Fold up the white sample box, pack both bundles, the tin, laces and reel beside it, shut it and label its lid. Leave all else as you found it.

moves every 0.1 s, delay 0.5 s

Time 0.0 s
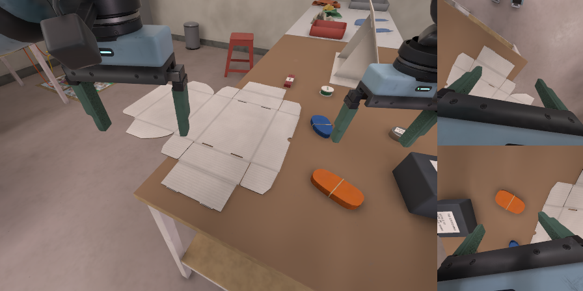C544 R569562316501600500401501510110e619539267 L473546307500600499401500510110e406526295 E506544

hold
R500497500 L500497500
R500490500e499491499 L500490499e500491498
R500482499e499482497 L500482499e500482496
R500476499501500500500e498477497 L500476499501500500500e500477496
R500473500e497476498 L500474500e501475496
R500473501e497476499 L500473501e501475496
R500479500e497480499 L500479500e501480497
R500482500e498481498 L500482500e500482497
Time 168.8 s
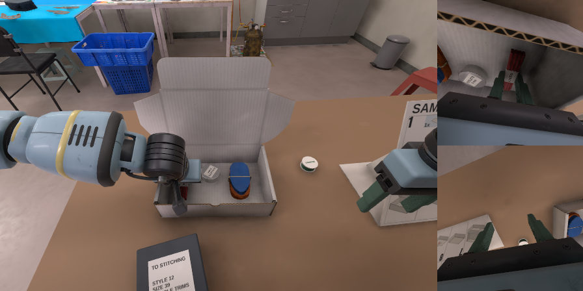C547 R574584290500600501400500501072e639539251 L476620328500593537400500500023e405543293 E500547

R493519551515509498500e483510523 L481450487495500500500
R493518548514508498500e484510521 L466462480491500500500
R495511530510505499500e489507513 L453478475488500500500
R497503510 L447488472487500500500
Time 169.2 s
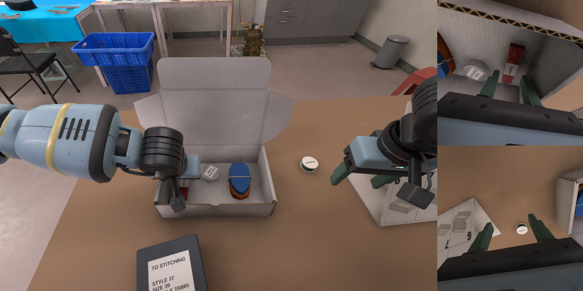C547 R571593314505597523401502516072e634542261 L476607327500593538400500500044e403536292 E500547

L444492470486500500500
L444493470486500501500e459501459
L443494471486500501500
L447494472486500501500
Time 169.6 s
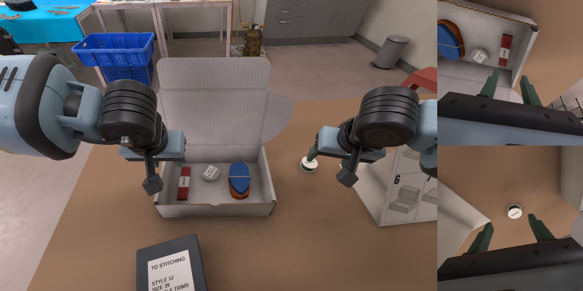C547 R569600332511592539404501526072e627546269 L465591320500595530400500500044e389527282 E500547

L467497482491499500500
L488499494
L499500499499500501500
hold
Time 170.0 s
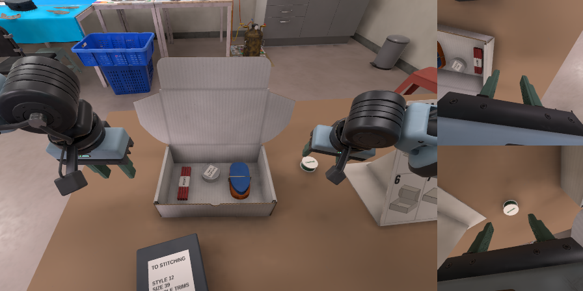C547 R568600333511591541404500527072e627546269 L442587308500599511400500501044e371528265 E500547

R500500500
hold
L499501501
hold
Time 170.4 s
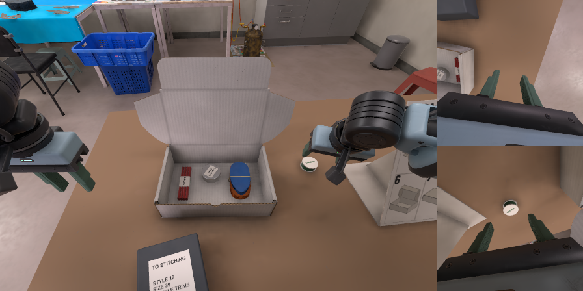C547 R568600333511591541404500527072e627546269 L430586302501600501400501500044e367530259 E500547

hold
hold
R501514505
R502528510
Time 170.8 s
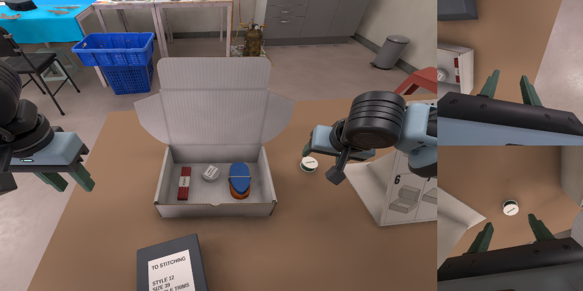C547 R568600333511591541404500527072e627546269 L430586302500600500400500500044e367530259 E500547

R502533512
R502530512
R503526511
R503523510
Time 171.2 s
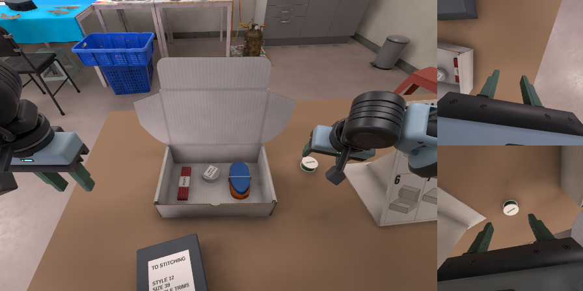C547 R568602334511591541404500527072e627547270 L430586302500600500400500500044e367530259 E500547

R502518508
R502514506
R501508503
hold
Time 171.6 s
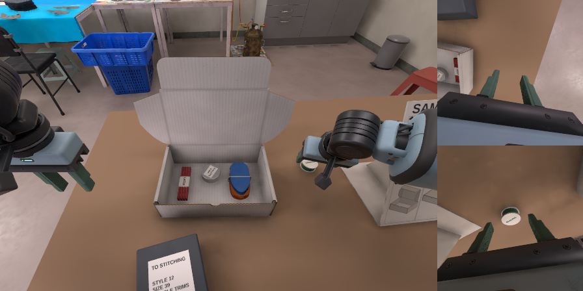C547 R570616339511591541404500527072e625553271 L430586302500600500400500500044e367530259 E500547

hold
R500499500500500500460
R500500500500500500460
R500500500500500500460
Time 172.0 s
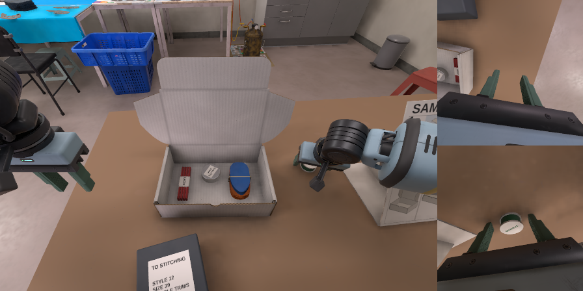C547 R570622341511591541404500527072e623556272 L430586302500600500400500500044e367530259 E500547

R500500500500500500460
R500500500500500500490
R500500500500500500490
R500495500500500500490e500495501
R500472500e502485501
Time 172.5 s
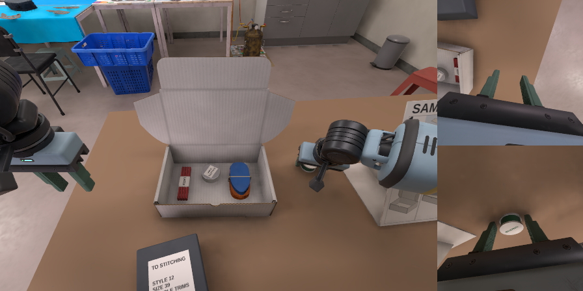C547 R570622341511591541404500527045e623556272 L430586302500600500400500500044e367530259 E500547

R500446499e505477499
R501437491500499500500e508473495
R500443481499498500500e509475492
R494462464499496500500e513484486
